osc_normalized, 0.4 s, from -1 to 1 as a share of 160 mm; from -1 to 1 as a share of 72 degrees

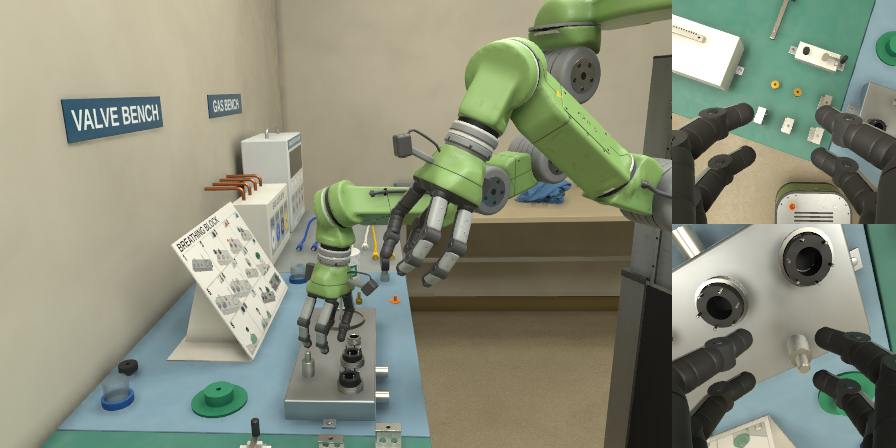R 622 -94 963, 14 -2 -99, 68 73 8, 44, tips 19 -30 146, 18 30 146, -18 30 147, -18 -31 146. L 572 198 1199, 49 0 -87, 0 -100 0, 44, tips 18 30 146, 18 -30 147, -18 -30 147, -18 30 147. Base. Camera 797 769 1407, -22 -94 -25, -97 24 -3

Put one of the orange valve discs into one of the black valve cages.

[0.167, -0.680, -0.001, 0.079, -0.115, -0.579, 0.30, 0.000, 0.000, 0.000, 0.000, 0.000, 0.000, 0.000, 0.000, 0.000, 0.000, 0.000, 0.000, -0.001, -0.007, 0.001, 0.000, 0.000, 0.000, 0.31, 0.000, 0.000, 0.000, 0.000, 0.000, 0.000, 0.000, 0.000, 0.000, 0.000, 0.000, 0.000, 0.000, 0.000, 0.000]
